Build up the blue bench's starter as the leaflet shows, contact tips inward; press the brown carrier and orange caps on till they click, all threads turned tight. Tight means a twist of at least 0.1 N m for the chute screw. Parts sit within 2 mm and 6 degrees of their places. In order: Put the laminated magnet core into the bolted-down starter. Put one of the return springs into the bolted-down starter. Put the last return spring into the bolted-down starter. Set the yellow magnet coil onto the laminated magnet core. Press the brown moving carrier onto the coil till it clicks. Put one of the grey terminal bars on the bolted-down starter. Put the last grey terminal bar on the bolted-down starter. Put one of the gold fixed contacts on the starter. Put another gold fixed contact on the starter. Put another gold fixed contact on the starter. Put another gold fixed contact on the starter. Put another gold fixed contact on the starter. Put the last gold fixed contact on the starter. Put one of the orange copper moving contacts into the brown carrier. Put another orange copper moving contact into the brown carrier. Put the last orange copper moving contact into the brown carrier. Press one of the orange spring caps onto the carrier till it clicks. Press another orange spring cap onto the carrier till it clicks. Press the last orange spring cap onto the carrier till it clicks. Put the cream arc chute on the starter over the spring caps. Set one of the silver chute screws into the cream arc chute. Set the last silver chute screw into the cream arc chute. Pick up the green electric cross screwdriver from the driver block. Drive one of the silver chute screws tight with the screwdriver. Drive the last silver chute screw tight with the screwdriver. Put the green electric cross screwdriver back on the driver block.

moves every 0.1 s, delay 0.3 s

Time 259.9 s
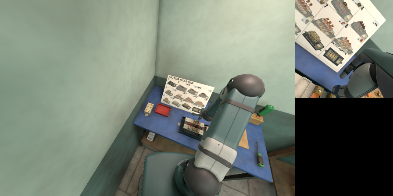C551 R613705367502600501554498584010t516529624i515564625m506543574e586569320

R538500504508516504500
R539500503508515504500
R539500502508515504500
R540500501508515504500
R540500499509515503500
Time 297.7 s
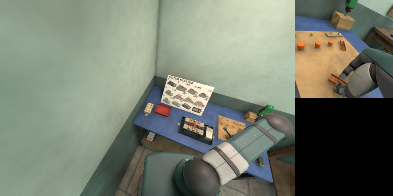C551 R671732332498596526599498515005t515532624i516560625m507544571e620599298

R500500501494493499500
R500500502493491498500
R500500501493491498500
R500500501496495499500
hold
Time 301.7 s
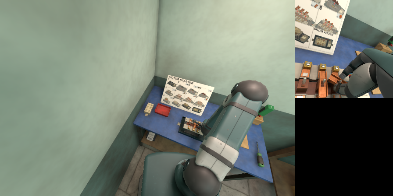C551 R609713350489597520581497558004t515533624i515560626m507544567e592575319

hold
Rt501503499i501496499m500500501
Rt500501500i500499500
Rt500499500i500501500m500500499
Rt500497500i499503500m500500499
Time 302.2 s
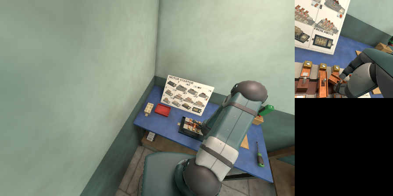C551 R609714350489597520581497558004t515533624i515560626m507544567e592576319

Rt500495500i499505500
Rt500494500i499506499m500500502
Rt500497500i500504499m499501504
hold
Rt500501500m500501503
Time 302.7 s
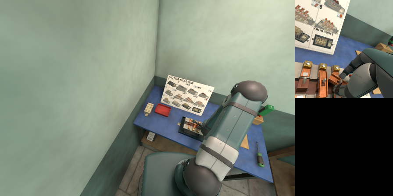C551 R609714350489597520581497558009t515530624i515563626m507544567e592576319

Rm500500502
Ri500499500m500500502
hold
Rm500500502
R501500499t500493500i500506500
R504499496501500497500t500492500i500508500m500499501
R507499493503499495500m500499501
R508499492503500493500
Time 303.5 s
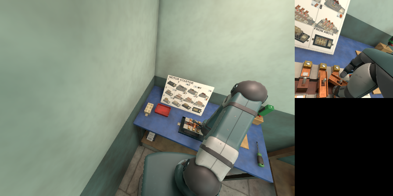C551 R609714350489597520581497558014t515527624i515567625m506544573e592576319

R509499492503500493500
R510499495502500495500
R511499498501500496500
R511500502
R511500505
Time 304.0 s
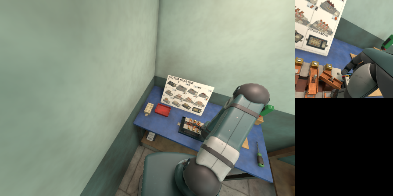C551 R613713347499597524580486559025t515520624i515574625m506544574e595578318

R510500508
R508499509
R505499511
R502500512501500501500
R499500512502500501500
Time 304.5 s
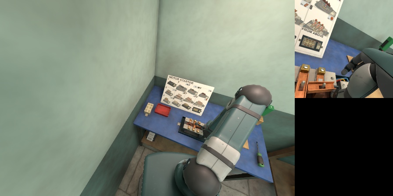C551 R619713349501597524580484558025t515520624i515574625m506544574e597579317

R498500511502500501500
R498500506501500501500
hold
hold
hold
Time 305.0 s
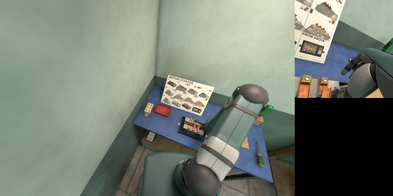C551 R619713355500596527580484558025t515520624i515574625m506544574e596579318

R508485501501503501500t500504500i500498500
R517473502503506502500t501512498i501490499m500500498
R530485502505510503500t500504500i500497500m500500499
R541504501506514504500t501511498i501490498m500500498
R547514501507515505500t499495501i499503501m500500501
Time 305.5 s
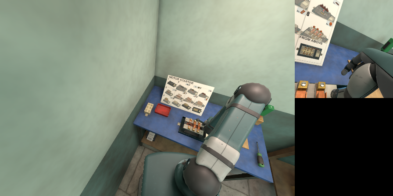C551 R621708356499596528582484555022t515521624i515573625m506544574e595577317

R547514498508515505500
R548513495508516504500
R549513493509516504500t500497500
R550514491509515503500
R551514488508515503500
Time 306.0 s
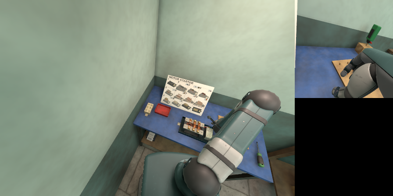C551 R644711357500591540594487531018t515524624i515570626m506543574e603581312

R550513486508515503500
R549513484509515503500
R549514482509515503500
R549514480509514502500
R548513479509514502500
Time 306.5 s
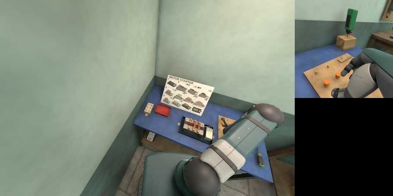C551 R671718353507584554600491501020t515522624i515571626m506543574e614594306

R543512479508513502500
R527507485505508501500
R510502492
hold
hold
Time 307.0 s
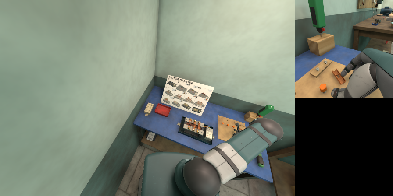C551 R695725344517575564597498475020t515522624i515571626m506543574e621609298

hold
hold
R516509509
R529517517
R521517512
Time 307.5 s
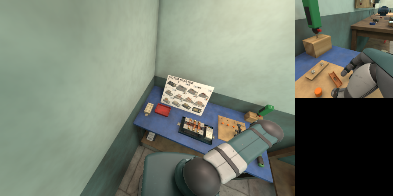C551 R696725343518575564597498474020t515522624i515571626m506543574e622610297

R508512503
R501506499
hold
R500501500
hold
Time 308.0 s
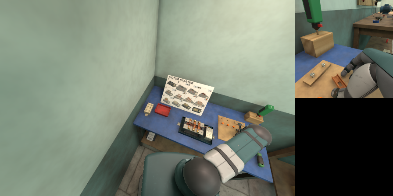C551 R704732348518575564597498475020t515522624i515571626m506543574e622622297

Rt500505500i500494499
hold
Ri500494500
Rt499504500i500496500
Ri500496500
Rt499504500i500495500
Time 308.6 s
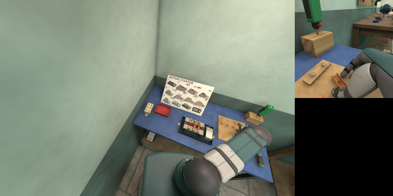C551 R704732348518575564597498475015t516525624i515567625m506543574e622623297

Rt499504500
Rt499505500i500495500
Rt499501500i500498500
Rt500504498i501495498m500500499
Rt500506498i501494498m500500497
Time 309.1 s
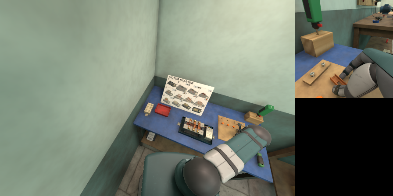C551 R704732347518575564597498475009t516529625i515562626m506543574e622623297

hold
Rt499504499i500497499m500500497
Rm500500497
Rm500500497
hold
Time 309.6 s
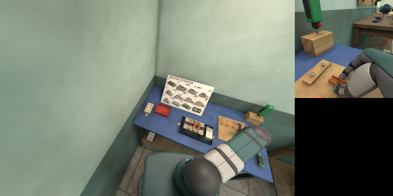C551 R704732347518575564597498475006t516531624i516559625m507544572e622623297

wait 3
R499479500
R496457502500499500500
R489450506500498500500
R480455510500497500500t502504500
R470465516500495500500i501496499
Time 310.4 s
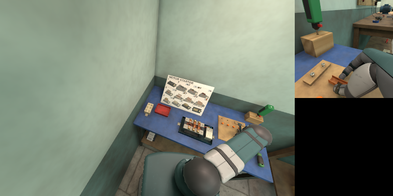C551 R704729347518575564597498475006t515531624i516559625m507544568e622619297

R461474519500494500500t502505499i501495499m500500499
R455484519500493500500t501506499m500500498
R452491519500493500500t501507498i501494498
R451496519500493501500i501493498m500501498
R450499517500493501500
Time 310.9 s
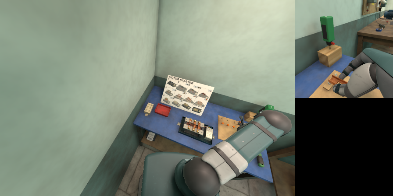C551 R691708353514575565598498481006t516531624i516559625m507544568e617595300

R449500515500493500500m500500498
R449500513500492500500
R448500510500492500500
R448500508500493500500
R448500506500493501500
